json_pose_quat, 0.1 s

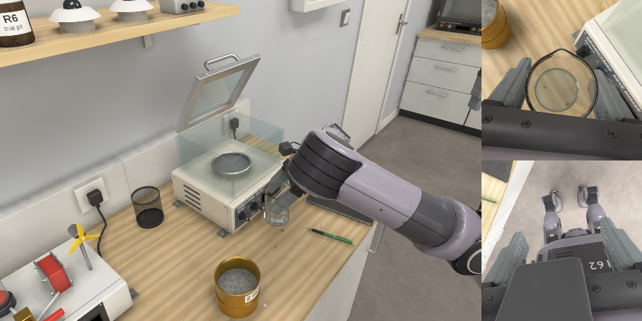R 340 28 395, 0 0 -100, 0 -100 0, 94. L 328 531 160, -1 63 -78, 100 2 0, 73. Camera -318 659 708, 83 -6 -55, -7 -100 -1
{"right": {"position": [0.340, 0.028, 0.395], "rotation": [0.000, -1.000, 0.000, 0.000], "gripper": 0.094}, "left": {"position": [0.328, 0.531, 0.160], "rotation": [0.238, -0.659, -0.674, -0.234], "gripper": 0.073}}

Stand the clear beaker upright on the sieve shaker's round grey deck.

{"left": {"position": [0.347, 0.538, 0.212], "rotation": [0.237, -0.661, -0.672, -0.236], "gripper": 0.066}}
